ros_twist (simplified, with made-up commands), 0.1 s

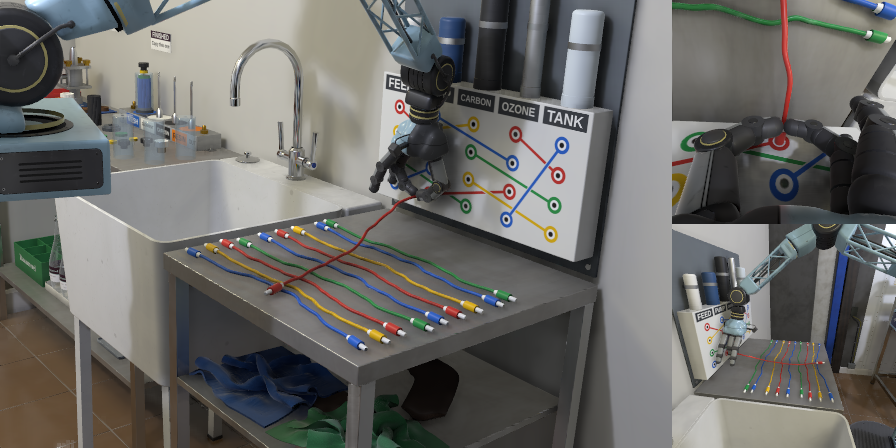R 870 230 940, 10 19 -98, -38 91 14, 0, tips 0 -13 160, 30 95 176, 0 9 161, -30 95 176. Base. Camera -32 -1335 1436, 40 87 -30, 91 -40 5

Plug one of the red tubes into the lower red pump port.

twist: {linear: {x: -0.027, y: -0.012, z: -0.003}, angular: {x: -0.06, y: 0.10, z: -0.10}}
gripper: {position: 0.000}
thumb: {thumb_x: 0.000, thumb_y: 0.000, thumb_z: 0.000}
index: {index_x: 0.000, index_y: 0.000, index_z: 0.000}
middle: {middle_x: 0.000, middle_y: 0.000, middle_z: 0.000}
ring: {ring_x: 0.000, ring_y: 0.000, ring_z: 0.000}
cmd_vel: {linear: {x: 0.000, y: 0.000}, angular: {z: 0.00}}
